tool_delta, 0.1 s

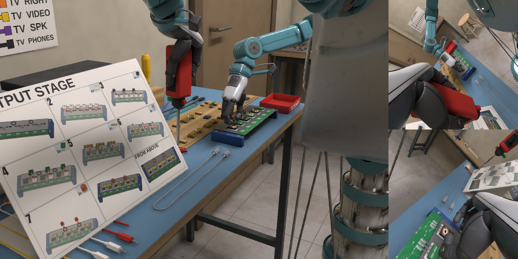R 108 401 1041, -2 100 -2, -53 -3 -85, 14, tips 18 26 106, 17 68 108, 7 44 74. L -25 206 800, -15 99 9, -51 0 -86, 35, tips 3 -15 123, 19 -62 125, 5 -66 126. Base. Camera 453, 0 37 93, 100 1 0

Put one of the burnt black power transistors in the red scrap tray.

R501499502500501499499i500500499m500500500 L500500499500500500485t510457487i501526488m500515494 B500500500
